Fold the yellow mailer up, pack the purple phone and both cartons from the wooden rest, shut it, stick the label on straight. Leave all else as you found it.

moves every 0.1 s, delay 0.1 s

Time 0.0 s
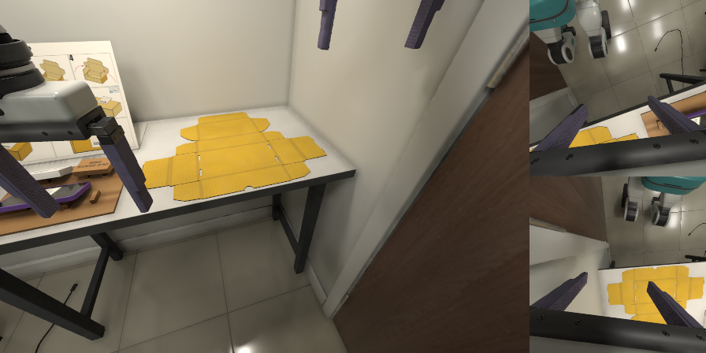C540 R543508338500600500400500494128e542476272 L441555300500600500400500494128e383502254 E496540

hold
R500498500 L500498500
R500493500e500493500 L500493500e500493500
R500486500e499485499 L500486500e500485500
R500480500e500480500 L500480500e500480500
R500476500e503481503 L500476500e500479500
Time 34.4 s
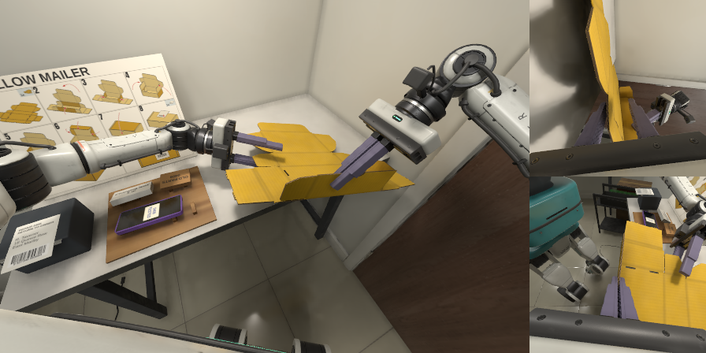C548 R539578315437573475470507595003e614554268 L516589348598517486520404521046e405554299 E509549

L514504503499507499500
hold
hold
L499500500500499500500
hold
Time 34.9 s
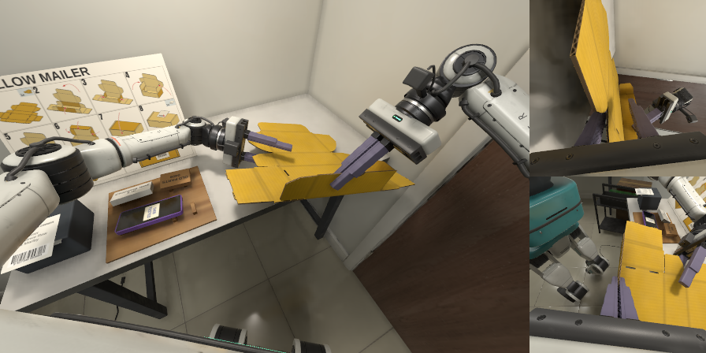C548 R539578315437573475470507595003e614554268 L521591349596516477520404521046e418556304 E509549

hold
L500500501500500500460
L500500501500500500460
L501500500500500500460
hold
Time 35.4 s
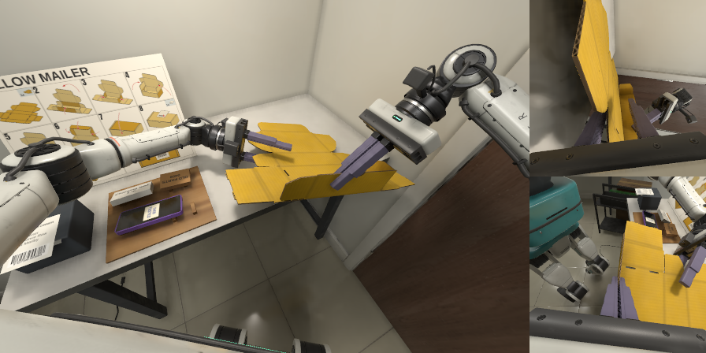C548 R539578315437573475470507595003e614554268 L520591349596515477520404521038e418557304 E509549

L500500500500500500473
hold
hold
hold
hold
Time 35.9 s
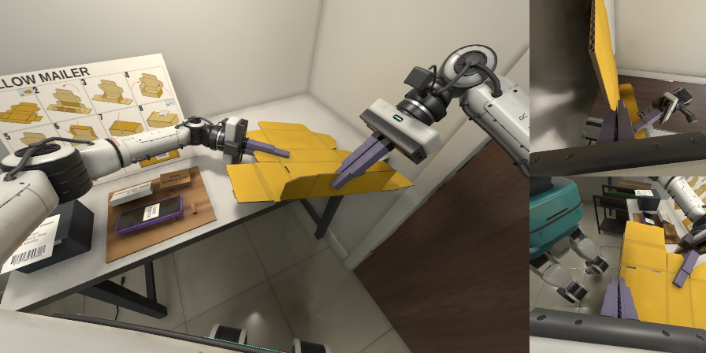C548 R539578315436572475470507595003e614554268 L520591349596516477520404521002e418557304 E509549

hold
R500501499500499499540
R500500499500499499540
R500500500499500499540
R500500500499500500540
R500500500500499500535
hold
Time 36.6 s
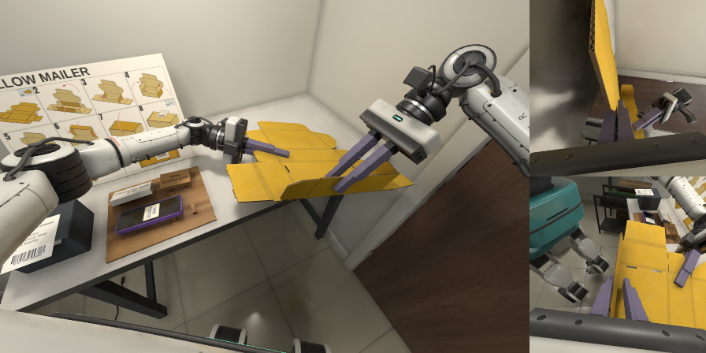C548 R539578314436573474470507595033e614554268 L520591350596516478520404521002e418556304 E509549

hold
hold
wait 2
R505494503 L499502502505501500500
R515483507 L496505506513503501500
R522475510500502500500 L494507509518505502500
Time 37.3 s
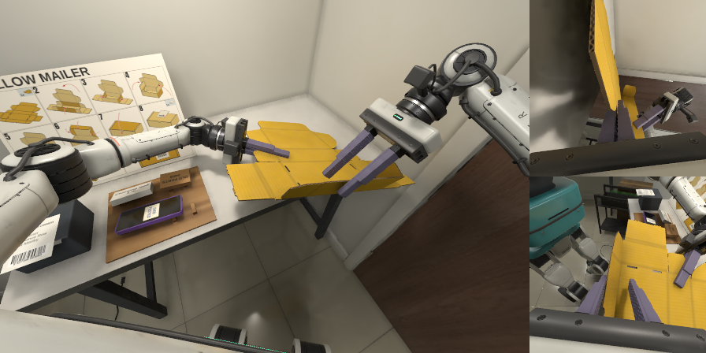C548 R540577315437573474469507595047e614553269 L520591350596516478520404518002e418557304 E509549

R524474511500504500500 L493507510520505502500
R522481512500508500500 L493508511520504502500
R516490512501513501500 L494508510520503502500
R511498511502516501500 L494508510520503502500
R508503510502517501500 L493507510520503502500
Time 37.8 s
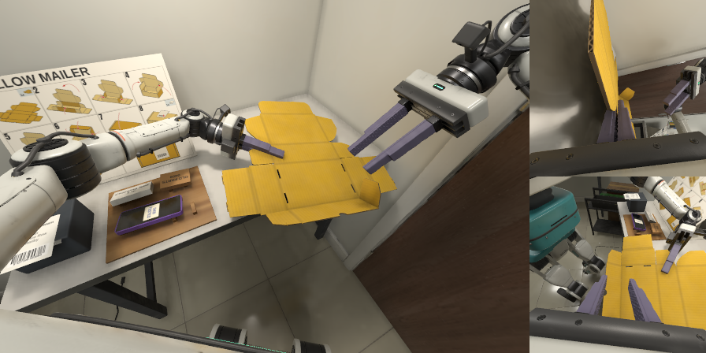C548 R551566321433572483481506598046e617547267 L517595355594528478524405481002e422555305 E509549

R507505510502519501500 L492508510520502502500
R506507511501521501500 L492510510520501502500
R506508512502523501500 L492511509520501503500
R507509514502525501500 L492512510521500505500
R507510514502526501500 L492512510521499505500
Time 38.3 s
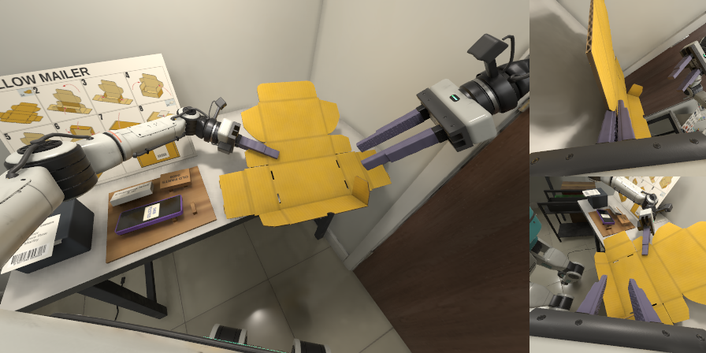C548 R555569327431572512520503598046e626550254 L513599360593534484521419445002e420556305 E509549

R507511514502526502500 L491512510521499505500e483495495
R507511513502526502500 L493511508521500505500
R507510514503527501500 L494509505521500505500
R507509516503527501500 L496506502521500506500
R508509520502526502500 L499502499521500506500
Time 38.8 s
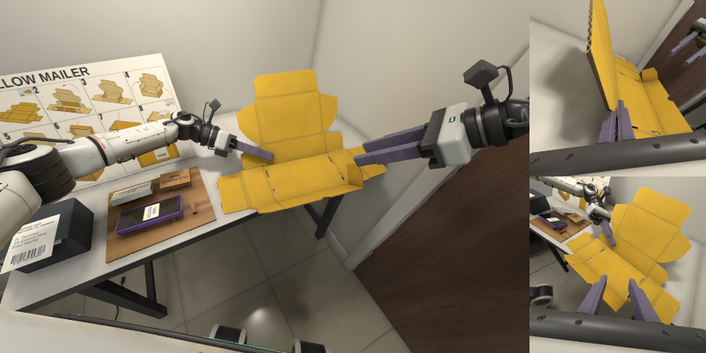C548 R559575335445569547565500576046e632551241 L510604364590543500525447419002e411555302 E509549

R510507527502524502500 L501500497520501507500
R512501537502521501500 L502499496519501507500
R514498544501517501500 L501500496519501507500
R514496547501513501500e485502529 L501500496519501507500
R515495548501511500500 L501500496515501505500
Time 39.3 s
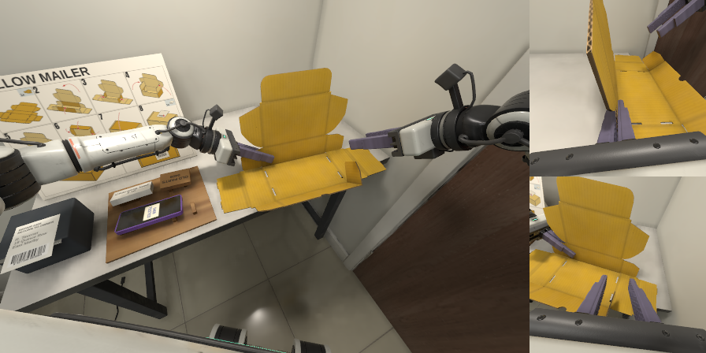C548 R565577352467566568590500543046e629554247 L510604362585549518529485406002e402552298 E509549

R515494549501510500500 L501500498507501503500
R511496538501508500500
R505498517 L500501500
hold
R501500500
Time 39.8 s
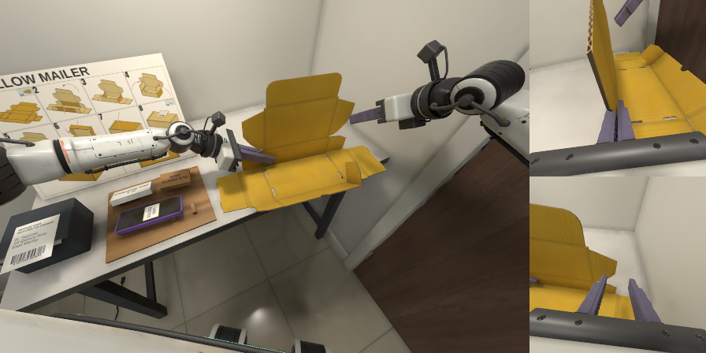C549 R571575372478565573596500529046e621553260 L510604361583549524529499404002e400550297 E509549

hold
R498504509
R493511523
R492517533
R495520534
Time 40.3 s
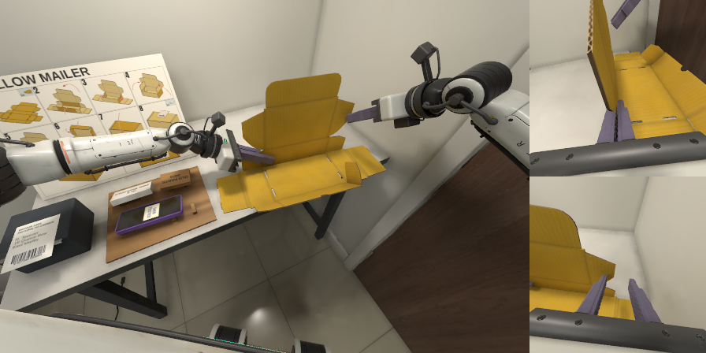C548 R570577377478565573596500529046e618554264 L510604361583550524529499404002e400550297 E509549

R501524528
R510532519
R511536513
R503533512
R500528507
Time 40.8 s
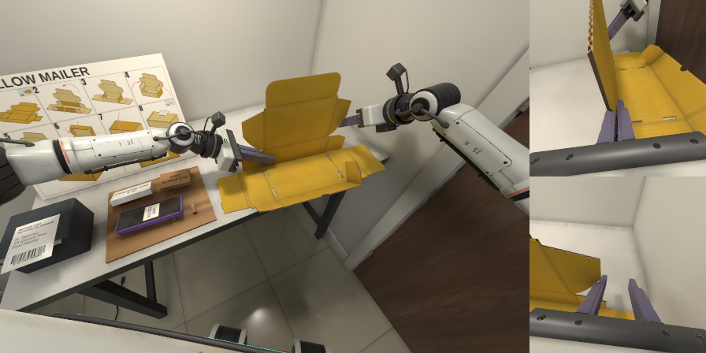C548 R571592390478565573596500529046e609558270 L510604361583550524529498404002e400550297 E509549

R503522499
R508514488
R510506478
R508504472498500499500
R505503470496500499500
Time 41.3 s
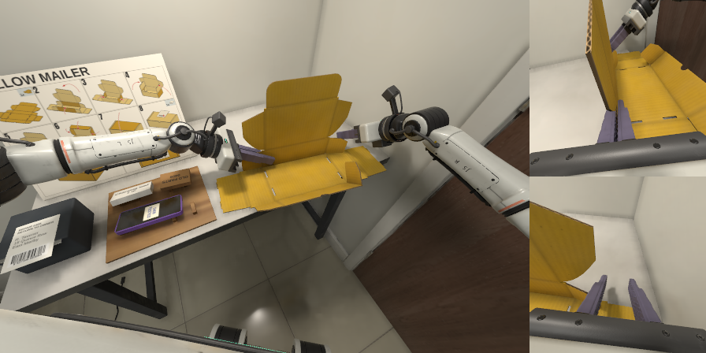C548 R574602386478565573596500529046e613563264 L510604361583550524528499404002e400550297 E509549

R498502470495500499500
R492502470494500498500
R485502474493500497500
R479501479493499498500
R474501485493499498500
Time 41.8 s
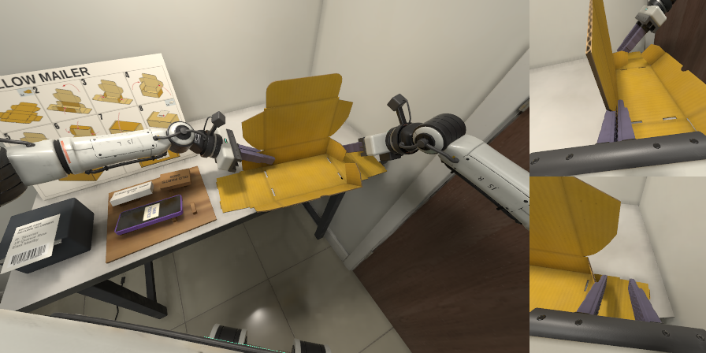C548 R571603371481572567596500528046e618562259 L510604361584550524528499404002e400550297 E509549

R471500491492500498500
R470500499494500498500
R470500508
R478500510
R490499506
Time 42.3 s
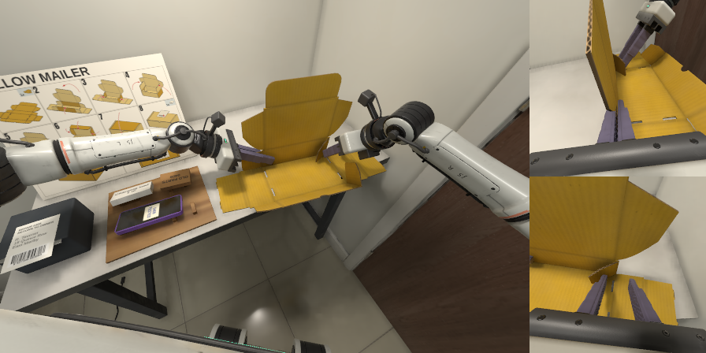C548 R556603369483579559596499529046e610562268 L510604361583550524528498404002e400550297 E509549

hold
R500500500
hold
hold
R504483488500500500540
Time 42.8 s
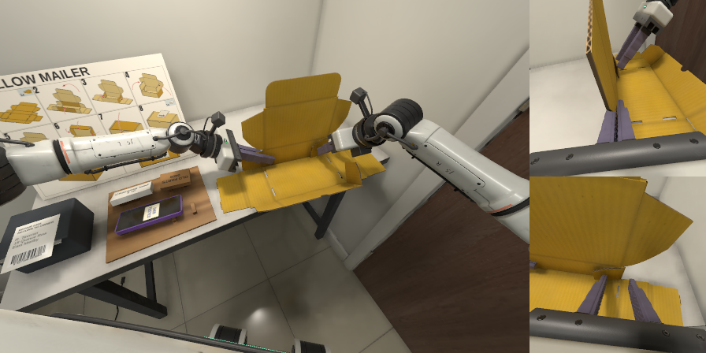C548 R554603370483579559596499529046e608562270 L510604361583550524529498404002e400550297 E509549

R508467475500501501540
R514464471499504503540
R518471473498507506540e524486482
R521481478497511510540e521493480 L499501497500499501500
R524490481497515513540e519499477 L498500493500498501500
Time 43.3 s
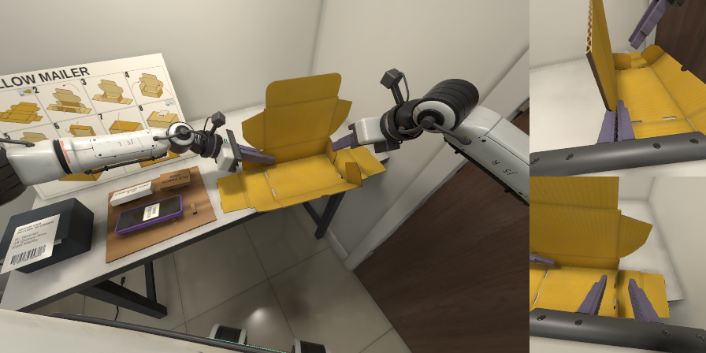C548 R560588357482578560598506521046e617557263 L510604361583550524529498404002e400550297 E509549

R530497481496520516540 L498500494
R534500480495524520531
R533507479496525522500
R530514479498524523500
R526522480499523523500
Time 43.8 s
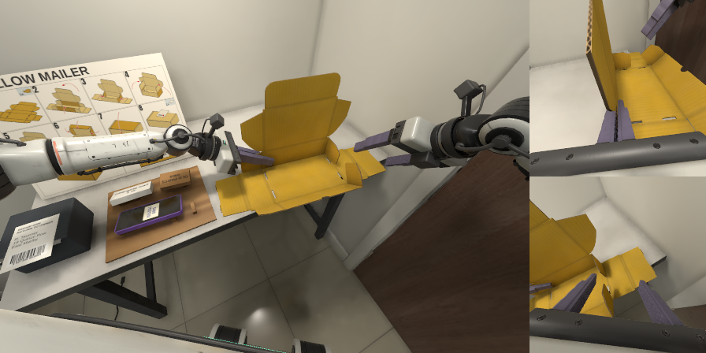C548 R576588346479575563589541480090e628557245 L510603359583550526530498405002e398548296 E509549

R523527481499523524500
R522531481500523524500
R521535483501522523500
R516542489502518521500
R510548495503514519500
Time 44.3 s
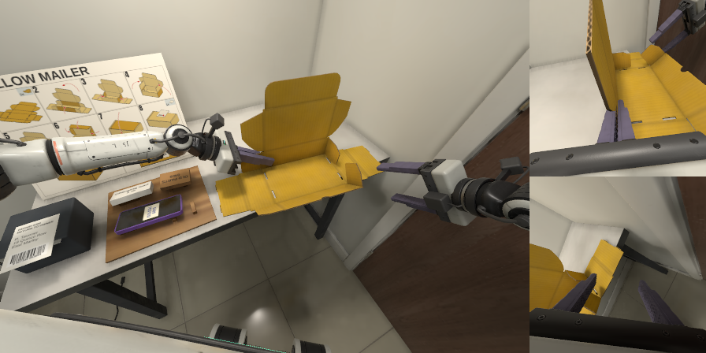C548 R589605336477564573547573450090e635555220 L510603359583550526530498405002e398548296 E509549

R505550500503511516500
R501546507503508513500e487531498
R497531519503505508500e485529511
R492513528e486523521
R493493527e493510522
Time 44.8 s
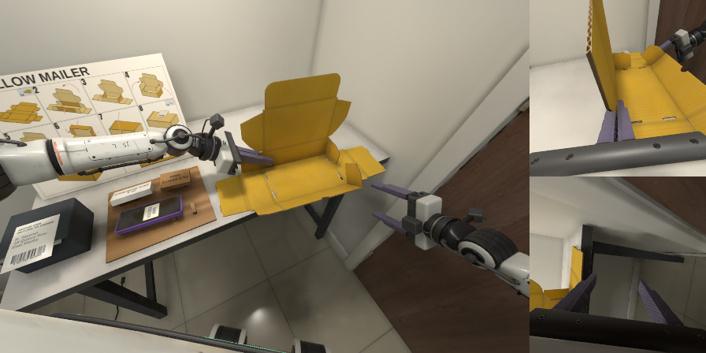C548 R589627341474554580519584450090e630568217 L510604359583550525530498405002e398549296 E509549

R496480520499499499500
R496469509496498500500
R492461501493498503500
R486460495491498506500
R479463492490498508500
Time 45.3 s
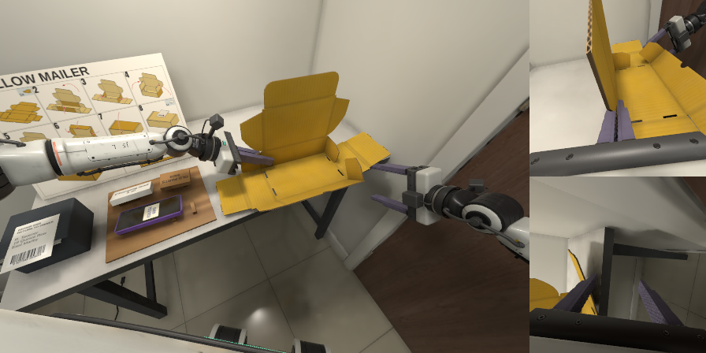C548 R586613347471559575519581444090e630566226 L509603360583549527532498405002e398548296 E509549

R474467490491500508500
R469471489491502508500
R466474487491505508500
R468477489490506506500e495500519 L500501501
R477483501486506499500e487501539 L501500505501501501500
